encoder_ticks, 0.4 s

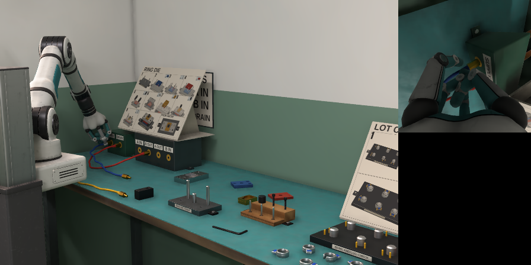R joints -36 45 78 -26 44 138, 676 356 56, 40 -9 -91, 7 -99 13, 16, tips 0 -18 144, -22 7 85, -3 -1 132, -16 21 147, 14 6 110. Torso joints 586. Base. Camera -1005 -1432 531, 79 59 -18, 60 -80 -1
1636,2561,2934,1749,2546,3616,16,0,-18,144,-22,7,85,-3,-1,132,-16,21,147,14,6,110,586,0,0,2048

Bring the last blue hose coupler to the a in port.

1635,2496,2979,1767,2583,3632,17,0,-18,145,-20,7,93,-4,-2,131,-16,21,147,20,7,96,586,0,0,2048
